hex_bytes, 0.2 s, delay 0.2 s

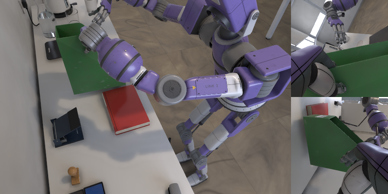R -250 645 1034, -76 53 -38, 42 -6 -91, 96, tips 15 -12 123, 21 106 124, 4 106 125, -12 107 122. L -230 599 743, -44 88 17, 2 20 -98, 0, tips 15 -39 124, 20 -52 125, 3 -50 125, -12 -50 122. Camera 1784, 1 77 64, 100 -1 0

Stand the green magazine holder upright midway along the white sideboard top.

80080080080080080000080080080080080080080080080080080080084B8198A58067DE786FF4800800800800800800800800800800800800
